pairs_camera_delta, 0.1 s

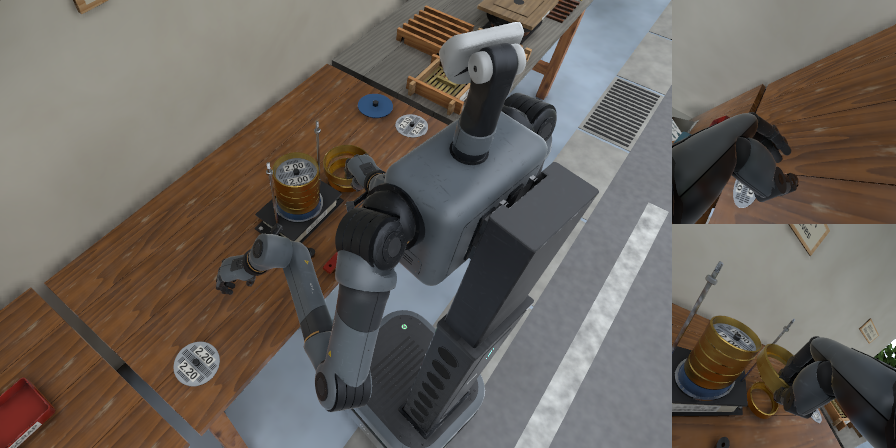R 45 -117 1333, -13 24 96, -34 -92 18, 0, tips 17 38 122, 24 53 125, 6 52 124, -14 58 120. L -250 151 1303, 0 57 82, 100 7 -5, 27, tips 17 -25 124, 26 -69 124, 6 -68 125, -15 -69 121. Base. Camera 1274, 0 -58 -82

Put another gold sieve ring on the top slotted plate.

R: position x=-25 y=+3 z=-24 rotation rx=+0.4 ry=-3.4 rz=-5.5 thumb thumb_x=+5 thumb_y=+32 thumb_z=-17 index index_x=-2 index_y=-23 index_z=-12 middle middle_x=+0 middle_y=-7 middle_z=-3 ring ring_x=+0 ring_y=-5 ring_z=-2 | L: position x=-28 y=+47 z=-11 rotation rx=+0.0 ry=-1.6 rz=-1.9 grip=-1 thumb thumb_x=+0 thumb_y=+1 thumb_z=+0 index index_x=+0 index_y=+0 index_z=+0 middle middle_x=+0 middle_y=+0 middle_z=+0 ring ring_x=+0 ring_y=+0 ring_z=+0 | base forward=+0 left=+0 turn_left=+0.0
